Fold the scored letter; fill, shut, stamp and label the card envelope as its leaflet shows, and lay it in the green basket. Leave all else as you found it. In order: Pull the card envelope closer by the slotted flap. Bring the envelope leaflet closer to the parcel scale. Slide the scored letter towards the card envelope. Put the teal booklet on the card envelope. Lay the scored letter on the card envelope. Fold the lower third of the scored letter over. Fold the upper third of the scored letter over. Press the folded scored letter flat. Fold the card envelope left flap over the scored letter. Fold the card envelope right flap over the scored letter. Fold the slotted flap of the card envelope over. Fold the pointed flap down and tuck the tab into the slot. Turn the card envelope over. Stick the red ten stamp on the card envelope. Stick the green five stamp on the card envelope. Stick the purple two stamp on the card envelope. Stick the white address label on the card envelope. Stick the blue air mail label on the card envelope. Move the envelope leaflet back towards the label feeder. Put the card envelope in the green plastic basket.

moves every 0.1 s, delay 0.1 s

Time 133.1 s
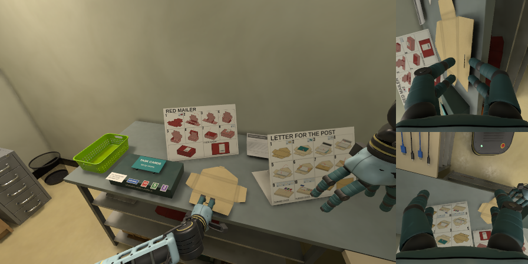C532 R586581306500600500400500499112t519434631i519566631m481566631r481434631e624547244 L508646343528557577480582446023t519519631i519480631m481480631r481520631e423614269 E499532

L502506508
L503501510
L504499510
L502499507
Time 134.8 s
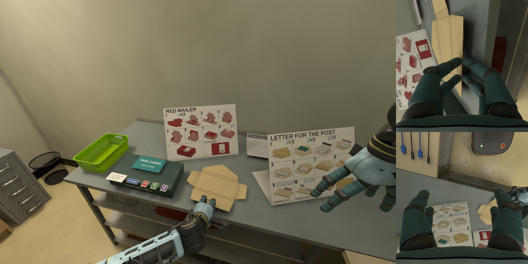C532 R586581306500600500400500499112t519434631i519566631m481566631r481434631e624547244 L510650347528557577480582446000t519507632i519492632m481492632r481507632e427614270 E499532

L513499486500497500500t500491495i500515492m500512493r500487493
L515499484500497500500t500486493i500521489m500518490r500481489
L520499480500496500500i500520489m500518490r500481489
L524500476500496500500m500517491
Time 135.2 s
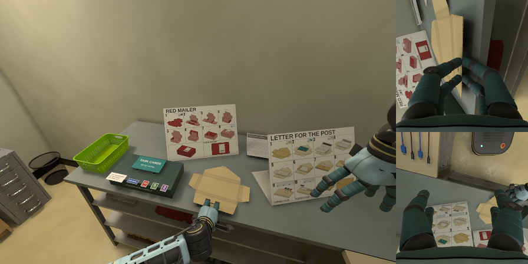C532 R586581306500600500400500499112t519434631i519566631m481566631r481434631e624547244 L515650343525557578482582445000t519506631i519493631m481493631r481506631e431616268 E499532

L528499473500495500500
L528499473500495500500
L520499481
hold
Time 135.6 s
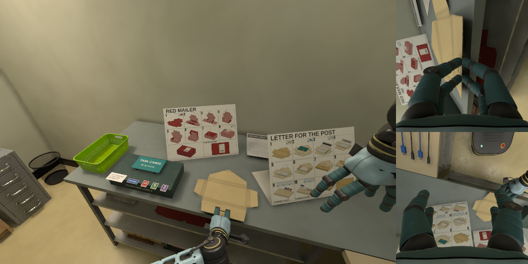C532 R586581306500600500400500499112t519434631i519566631m481566631r481434631e624547244 L524650334521557579486582445000t519506631i519493631m481493630r481506631e441618265 E499532

hold
hold
L499500499
Lt500491496i500515493m500513494r500486493
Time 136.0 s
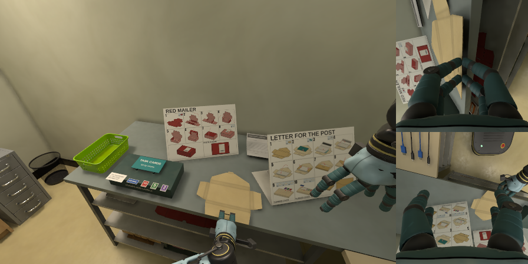C532 R586581306500600500400500499112t519434631i519566631m481566631r481434631e624547244 L526650333520557579486582444000t519506631i519493631m481493630r481506631e442618265 E499532

L499499498t500497499i500505498m500504498r500495498
L499498498t500501500i500499500m500499500r500501500
L498496497t500503500i500497500m500497500r500503500
L498495496t500505500i500495500m500495500r500505500
L497494491t500511499i500489499m500488500r500512499e497500501
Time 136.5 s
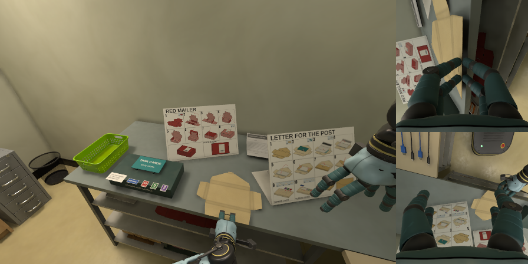C532 R586581306500600500400500499112t519434631i519566631m481566631r481434631e624547244 L525649332520557579486582444002t519509631i519491631m481491631r481509632e441619265 E499532

L496494487i500491499m500492500r500509499
L495491483t500505500i500494500r500506500
L494486482i500498500r500502500
L496478484
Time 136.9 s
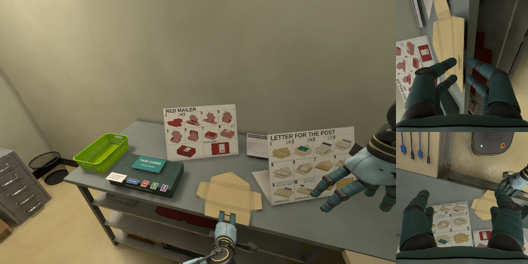C532 R586581306500600500400500499112t519434631i519566631m481566631r481434631e624547244 L524647328521557579486582444020t519518631i519482631m481483631r481518631e439619264 E499532

L497473489
L498479494
L498488497
hold
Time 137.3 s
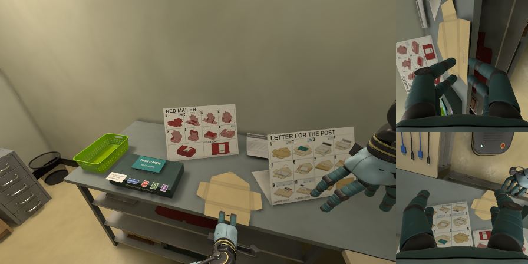C532 R586581306500600500400500499112t519434631i519566631m481566631r481434631e624547244 L523639324521558579486582444020t519518631i519482631m481482631r481518631e438619264 E499532

hold
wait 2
R497500500500499501500
R493501501500497504500
R487502504499494510500
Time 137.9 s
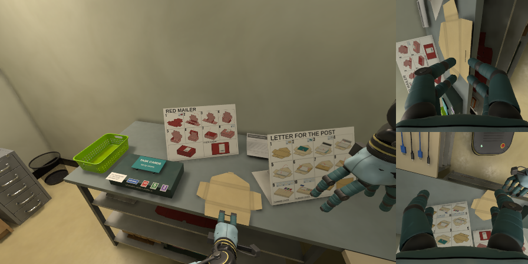C532 R585581307499600500400499499112t519434631i519566631m481566631r481434631e624547245 L523639324520558579486582444020t519518631i519482631m481482631r481518631e438619264 E499532

R481502508499490516500
R474501513500488523500
R468498518502486529500
R463494524506487535500e498496506
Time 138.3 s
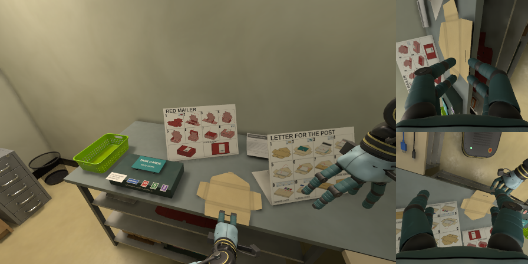C532 R578582310479598497403479487112t519434631i519566631m481566631r481434631e624547246 L523639324520558579486582444020t519518631i519482631m481482631r481518631e438619264 E499532

R459486529509490539500e498496506
R455475531512497544500e499499504
R453462532512504548500e500503502
R456450535511512551500e501506500
